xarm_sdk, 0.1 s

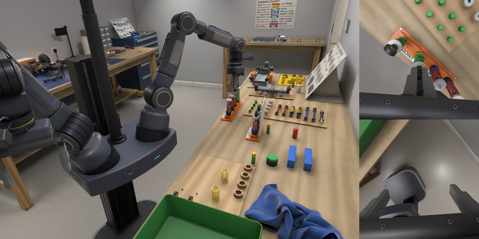R 310 -378 255, 0 1 -100, -39 -92 -1, 110. L 195 638 138, 0 1 -100, 82 -57 0, 7. Base. Camera 854 -449 589, -64 62 -45, 72 69 -7
right.set_servo_cartesian([309.7, -378.0, 254.9, -179.6, 0.0, -22.7])
right.set_gripper_position(850)
left.set_servo_cartesian([194.7, 638.3, 138.1, -179.8, -0.5, 55.5])
left.set_gripper_position(52)
base.move(0.0, 0.0, 0.0)

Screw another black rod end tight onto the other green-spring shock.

right.set_servo_cartesian([309.6, -378.0, 254.9, -179.5, 0.1, -22.7])
left.set_servo_cartesian([194.6, 638.1, 137.5, -179.8, 0.1, 29.6])
left.set_gripper_position(0)
base.move(-0.1, 0.1, 0.0)
